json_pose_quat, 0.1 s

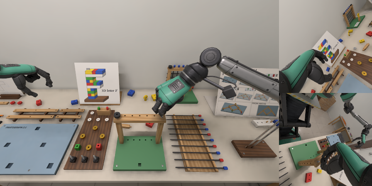R 418 -91 1022, 22 12 -97, -50 87 0, 17, tips 15 29 124, 24 61 125, 7 63 125, -10 43 56, -22 42 51. L 500 399 1061, 14 -6 -99, -89 43 -15, 46, tips 15 -16 125, 24 -77 125, 6 -78 126, -10 -40 66, -22 -40 59. Base. Head 0 35. Camera 123 0 1354, 77 0 -64, 0 -100 0
{"right": {"position": [0.418, -0.091, 1.022], "rotation": [0.121, -0.258, 0.958, 0.031], "gripper": 0.017, "thumb": [0.015, 0.029, 0.124], "index": [0.024, 0.061, 0.125], "middle": [0.007, 0.063, 0.125], "ring": [-0.010, 0.043, 0.056], "little": [-0.022, 0.042, 0.051]}, "left": {"position": [0.500, 0.399, 1.061], "rotation": [0.043, -0.529, 0.845, -0.063], "gripper": 0.046, "thumb": [0.015, -0.016, 0.125], "index": [0.024, -0.077, 0.125], "middle": [0.006, -0.078, 0.126], "ring": [-0.010, -0.040, 0.066], "little": [-0.022, -0.040, 0.059]}, "base": [0.000, 0.000, 0.000], "head": [0.000, 0.618]}

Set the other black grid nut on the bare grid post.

{"right": {"position": [0.417, -0.090, 1.019], "rotation": [0.121, -0.262, 0.957, 0.031], "gripper": 0.002, "thumb": [0.015, 0.041, 0.121], "index": [0.023, 0.055, 0.123], "middle": [0.006, 0.056, 0.122], "ring": [-0.011, 0.043, 0.056], "little": [-0.021, 0.041, 0.051]}, "left": {"index": [0.024, -0.076, 0.125], "ring": [-0.010, -0.040, 0.065], "little": [-0.021, -0.040, 0.058]}}
